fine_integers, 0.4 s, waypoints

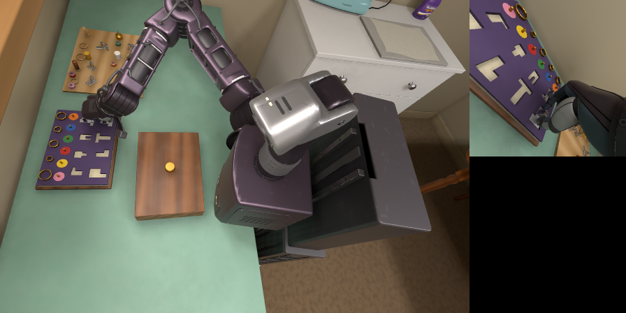R 480 -193 835, 0 -37 -93, 99 13 -5, 6, tips 13 26 105, 14 53 105, 5 37 59, -8 34 53, -18 34 48. Base. Camera 195 201 1490, -16 -47 -87, -97 -9 23
47973,-19253,83475,18832,21638,-4141,635,1281,2591,10490,1378,5295,10528,540,3679,5948,-828,3380,5280,-1822,3359,4782,0,0,0

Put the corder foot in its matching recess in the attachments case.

48831,-20777,85704,19628,21291,-3918,970,1280,2288,10494,1278,5395,10528,540,3676,6160,-828,3379,5495,-1822,3359,4882,-11,-13,-2
